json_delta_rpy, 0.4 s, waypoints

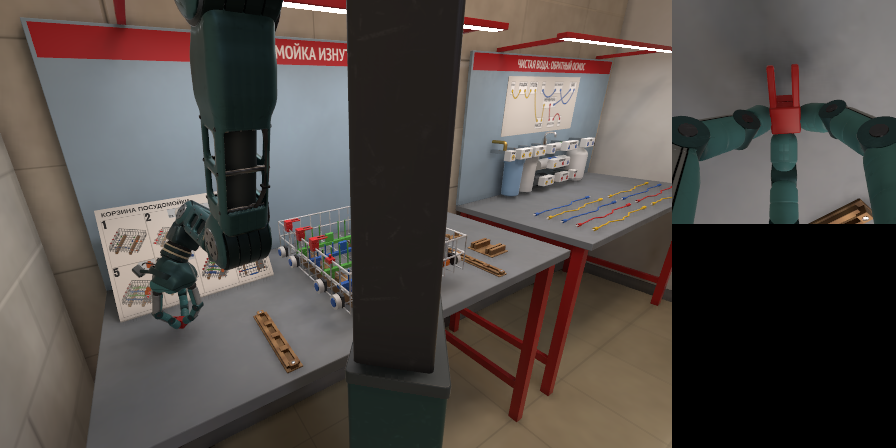R 383 -152 47, 0 0 -100, -47 -88 0, 12, tips 0 -17 152, 17 10 153, -5 3 147. Base. Camera -130 386 505, 23 -91 -34, -97 -23 -4

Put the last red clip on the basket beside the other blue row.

{"arm": {"position": {"x": -57.7, "y": -26.5, "z": 37.3}, "rotation": {"roll": -0.2, "pitch": -0.2, "yaw": -26.4}, "grip": 0.00, "thumb": {"thumb_x": 0.0, "thumb_y": 11.5, "thumb_z": -5.2}, "index": {"index_x": -14.0, "index_y": -10.0, "index_z": -8.0}, "middle": {"middle_x": 2.3, "middle_y": -1.0, "middle_z": -1.4}}}
